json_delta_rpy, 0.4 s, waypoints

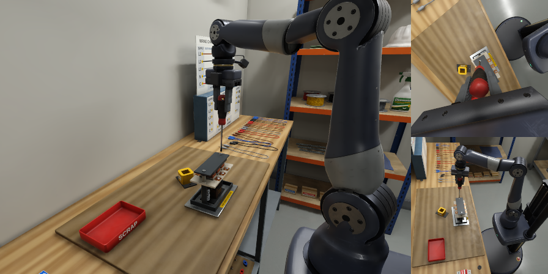R 440 -187 325, 1 0 -100, -96 29 -1, 33. Base. Camera 194 477 489, 39 -85 -36, -91 -42 -1

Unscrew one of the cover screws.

{"arm": {"position": {"x": -2.1, "y": 1.3, "z": 0.0}, "rotation": {"roll": 0.0, "pitch": 0.0, "yaw": -53.9}, "grip": 0.00}}
